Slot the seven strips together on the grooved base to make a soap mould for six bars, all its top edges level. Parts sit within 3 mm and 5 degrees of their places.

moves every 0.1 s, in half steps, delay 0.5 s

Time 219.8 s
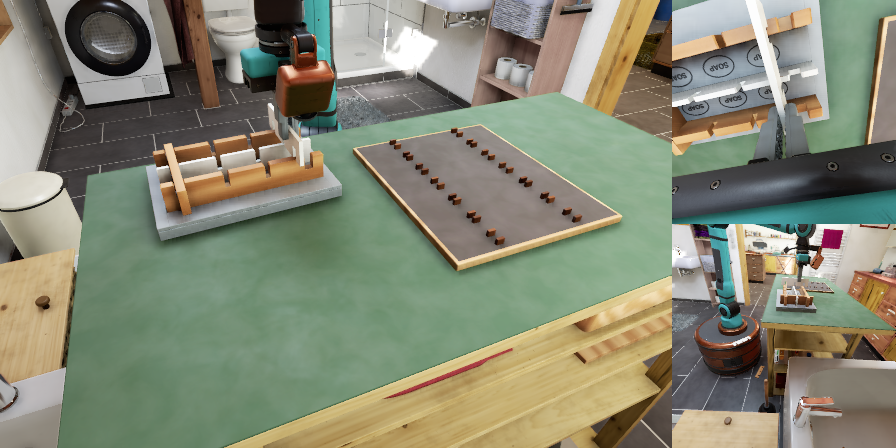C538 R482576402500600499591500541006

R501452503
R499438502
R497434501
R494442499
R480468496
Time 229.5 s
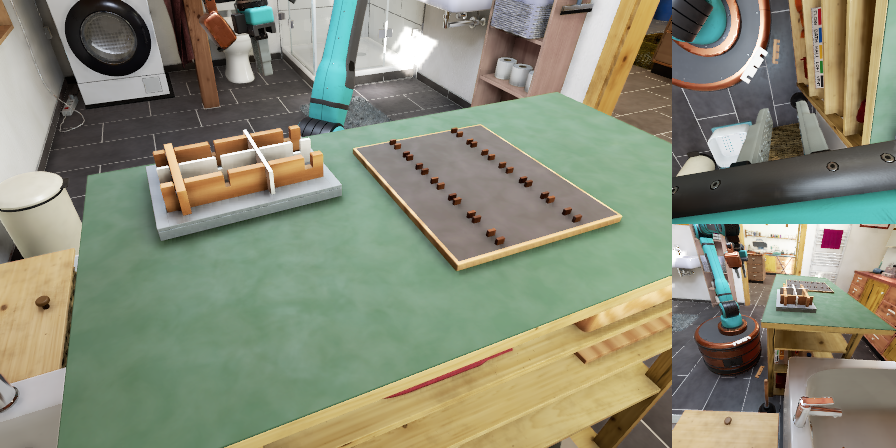C538 R459581486514598488545483412028

R428600528474486473500
R437608528473486472500
R444614526473484472500
R451618526470484472500
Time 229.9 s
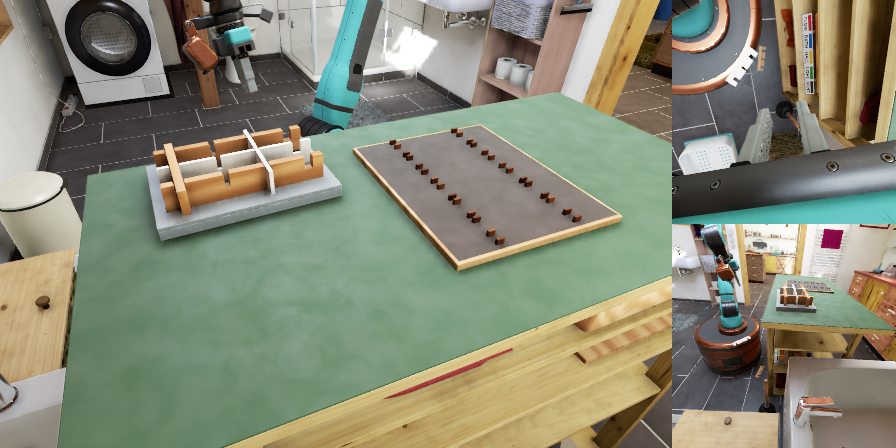C538 R449593489526594477547467418028

R453620524471484471500
R454620525471484471500
R456622525472484471500
R457620526471486472500
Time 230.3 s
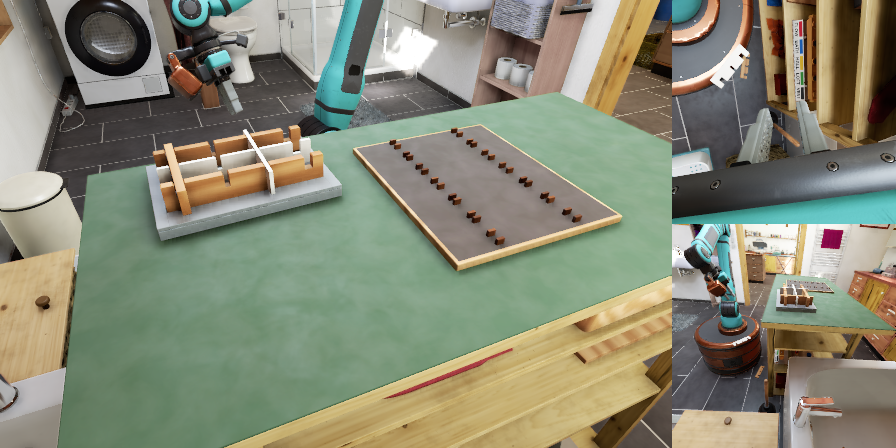C538 R439609493541585467547449428028

R459618525471486472500
R465616524472486471500
R472614524472486471500
R480612522472484471500
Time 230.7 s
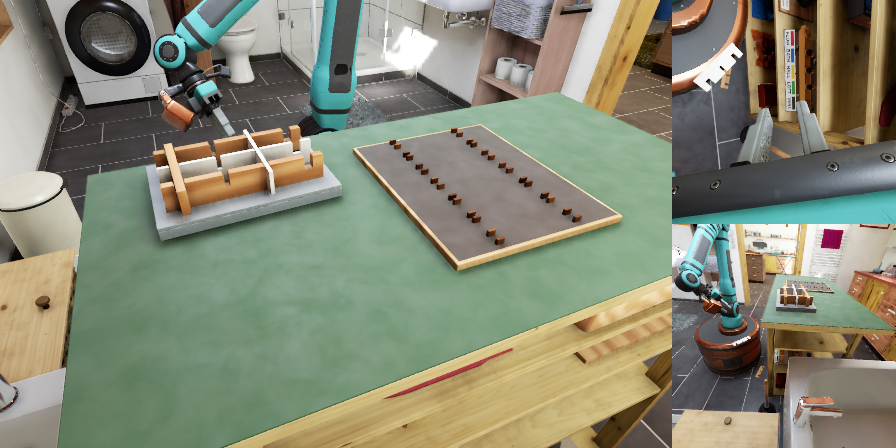C538 R432627497557572460543432441028

R489610524471484472500
R495608522471484472500
R499608523472484471500
R502608523472484471500
